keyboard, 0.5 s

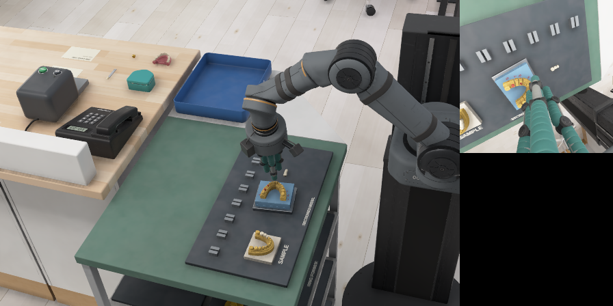R 11 1154 1222, 6 97 23, -8 -23 97, 22. Base. Camera 1255, -6 66 75, 100 9 0

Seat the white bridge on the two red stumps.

> d17 r5 w25 i11 e47 j14
